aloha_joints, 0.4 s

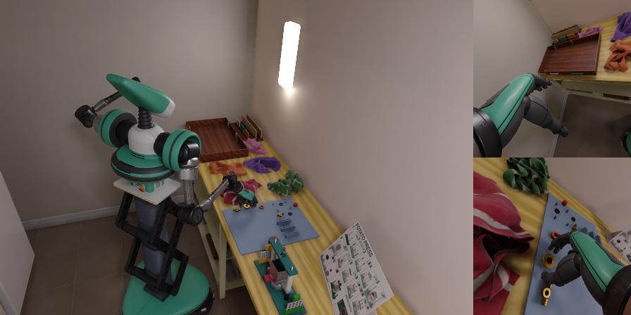R joints -20 13 8 117 -16 -76 57, 341 -382 854, 0 0 -100, 56 -83 0, 51, tips 15 14 125, 24 80 126, 7 80 125, -10 40 66, -21 39 60. L joints 30 80 0 129 78 -90 38, 394 314 1250, 0 0 -100, -100 0 0, 96, tips 15 12 123, 21 -106 124, 4 -106 125, -13 -107 122, -28 -104 102. Torso joints 389. Base. Camera -960 -1010 2044, 75 41 -52, 50 -86 4
[0.529, 1.403, -0.007, 2.246, 1.354, -1.564, 0.667, 1.00, 0.015, 0.012, 0.123, 0.021, -0.106, 0.124, 0.004, -0.106, 0.125, -0.013, -0.107, 0.122, -0.028, -0.104, 0.102, -0.347, 0.221, 0.138, 2.036, -0.276, -1.323, 0.996, 0.53, 0.015, 0.014, 0.125, 0.024, 0.080, 0.126, 0.007, 0.080, 0.125, -0.010, 0.040, 0.066, -0.021, 0.039, 0.060, 0.389, 0.000, 0.000, 0.000]

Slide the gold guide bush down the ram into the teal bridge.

[0.530, 1.403, -0.009, 2.246, 1.354, -1.564, 0.667, 1.00, 0.015, 0.012, 0.123, 0.021, -0.106, 0.124, 0.004, -0.106, 0.125, -0.013, -0.107, 0.122, -0.028, -0.104, 0.102, -0.347, 0.221, 0.137, 2.037, -0.276, -1.323, 0.997, 0.41, 0.015, 0.019, 0.125, 0.023, 0.074, 0.126, 0.007, 0.075, 0.125, -0.010, 0.040, 0.066, -0.021, 0.039, 0.059, 0.389, 0.000, 0.000, 0.000]
